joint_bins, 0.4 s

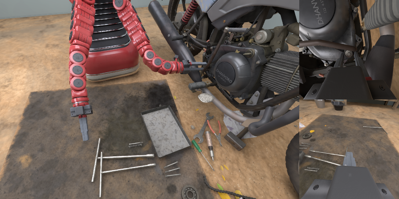R joints -54 16 30 -3 107 -4 -73, 800 -218 204, 84 -9 -53, -10 -99 0, 0. L joints -41 11 22 2 -59 -23 27, 594 497 266, 21 98 -2, -10 0 -99, 32. Torso joints 106. Camera 1141 -81 794, -59 26 -77, 35 93 4

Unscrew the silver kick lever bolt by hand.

128 128 128 128 128 128 128 1 103 134 143 119 153 135 14 103 128
